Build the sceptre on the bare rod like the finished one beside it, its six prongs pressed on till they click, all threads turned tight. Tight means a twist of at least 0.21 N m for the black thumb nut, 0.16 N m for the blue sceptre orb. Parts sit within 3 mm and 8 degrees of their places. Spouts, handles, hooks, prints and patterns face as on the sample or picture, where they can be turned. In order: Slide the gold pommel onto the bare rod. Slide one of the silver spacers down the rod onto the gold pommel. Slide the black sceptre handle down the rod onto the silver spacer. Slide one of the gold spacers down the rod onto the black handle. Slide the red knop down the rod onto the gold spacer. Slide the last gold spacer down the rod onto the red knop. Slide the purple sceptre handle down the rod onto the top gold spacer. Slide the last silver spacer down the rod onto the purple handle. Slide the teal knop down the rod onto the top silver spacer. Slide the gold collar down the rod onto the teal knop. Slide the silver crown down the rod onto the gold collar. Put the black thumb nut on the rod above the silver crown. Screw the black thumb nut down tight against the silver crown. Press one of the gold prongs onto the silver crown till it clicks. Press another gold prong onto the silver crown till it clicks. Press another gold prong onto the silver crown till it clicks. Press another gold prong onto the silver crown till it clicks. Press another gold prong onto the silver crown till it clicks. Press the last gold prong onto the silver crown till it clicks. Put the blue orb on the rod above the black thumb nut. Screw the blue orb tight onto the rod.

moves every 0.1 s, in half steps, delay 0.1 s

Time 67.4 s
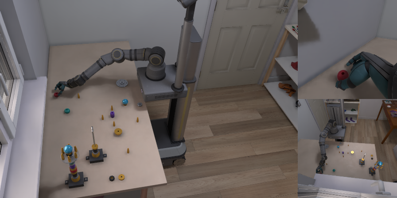C545 R352857615441571461445500584036t512506605i512572606m505537562e461791638

Ri500496500
R500508500500502500500t500504500i500496500
Rt500504500i500496500
R499500502i500495500
Rt500504500i500495500
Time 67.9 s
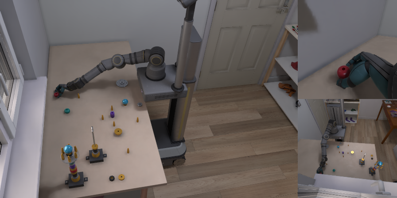C545 R351862615441571461445500584029t512511605i512567606m505537562e462797634

Rt500504500i500494500
Rt500504500i500494500
Rt500505500i500494500
Rt500503499i500496499
R503482497500498500500t501507498i501492498m500500499
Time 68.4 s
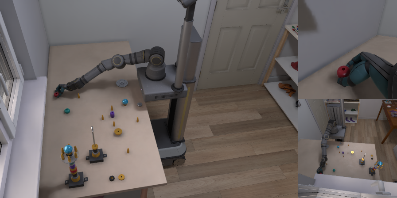C545 R350862615441571461445500584021t512515605i512561606m505537562e462797633

R508454492500494500500t501512498i502488497m500500497
R519426475500484500500t501513498i502488497
R539414453500470500500t501513498i502488497m500500497e495400574
R558414429500458500500m500500497
R573422413500450500500
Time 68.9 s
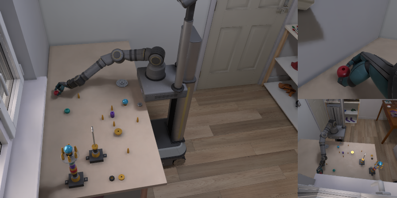C545 R353854612443571458440500580020t513516604i513560605m506537559e461787640

R579426403500446500500m500500497
R584432396500446500500e517430542
R586432393500450500500e518444536
R587432391498454499500i501488497m500500498
R587432391498458499500
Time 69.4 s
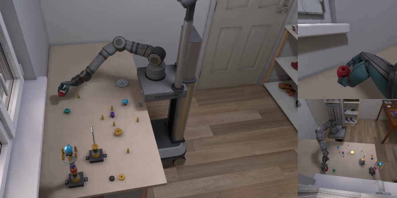C545 R368840593460571442417500556020t512516604i513560605m506537555e463771650

R587434389498462499500
R587434389500466500500m500501498
R588436387500470500500
R587434389500474500500
R587436389501478498500
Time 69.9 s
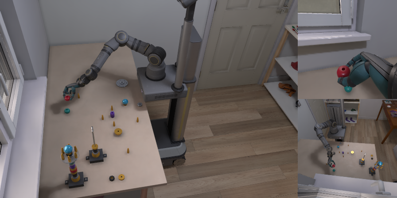C545 R385827571476571434406499534020t512516604i513559605m506538553e466762650

R589436390501482498500
R590436388500488500500
R590436388500492500500e513458443
R590436388498494499500e513462438
R589438390
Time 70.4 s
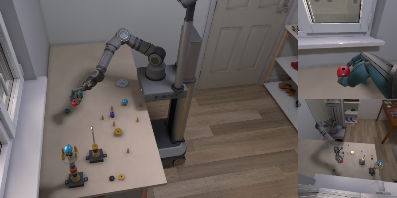C545 R404814547484571431403500523020t512516604i513559605m506538552e468751640

R590436388498500499500
R589436390500502500500
R592436389500506500500
R592436389500508500500t502513497
R592436389500510500500
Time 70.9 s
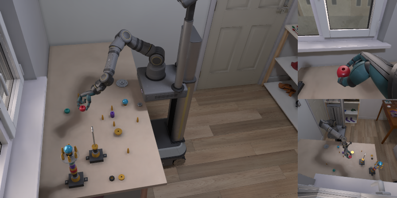C545 R419803527484571431403500523020t512516604i513559605m506538552e471747628

R591436391500510500500
R588438394500512500500
R581444404500512500500
R565454421500510500500
R546468446
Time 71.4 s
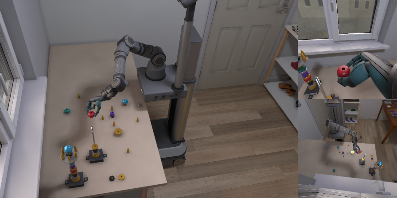C545 R437790504478571433405500531020t513516604i513560605m506538552e478747605

R525482471500504500500
hold
hold
hold
hold
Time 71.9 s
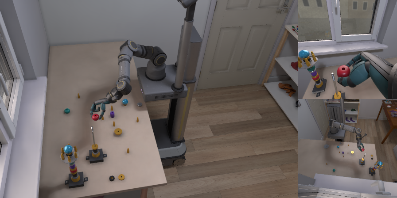C545 R442787499477571434406500533020t513516604i513560605m506538552e481748601

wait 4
R494498484
R487498469
R483500452
R480504448
R483514458
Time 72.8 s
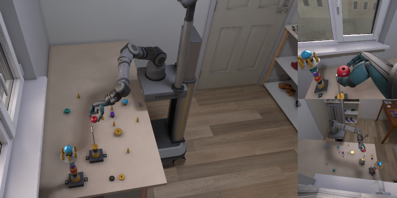C545 R440787494477571434406500533020t513516604i513560605m506538552e482750597

R487522469
R492526484
R496526494
R498518499
hold
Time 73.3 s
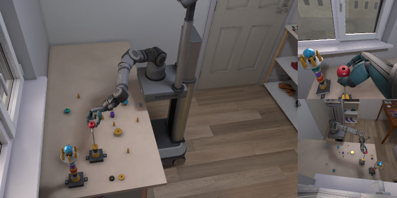C545 R438791488477571434406500533020t513516604i513560605m506538552e484756591

hold
hold
hold
R501522503
R501544503
R501554503
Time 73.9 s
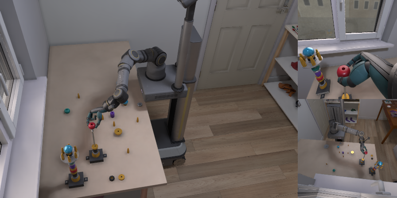C545 R438795488477571433406500533020t513516604i513560605m506538552e483757591

R499548502e490522498
R499532502
R497520501
hold
hold
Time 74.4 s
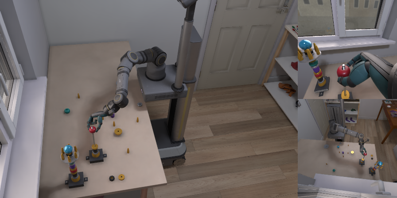C545 R438801488477571433406500533020t514516604i513560605m506538552e482760590

R497504501
Rt499512498i501487497
hold
hold
R497500503
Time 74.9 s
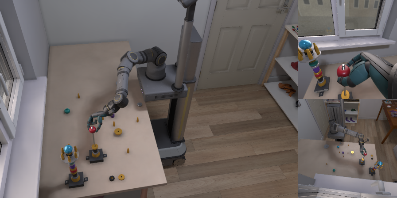C545 R438801488477571433406500533020t514516604i513560605m506538552e482760590

R497498503
R496498500
R496498498
R499500497
R501500498
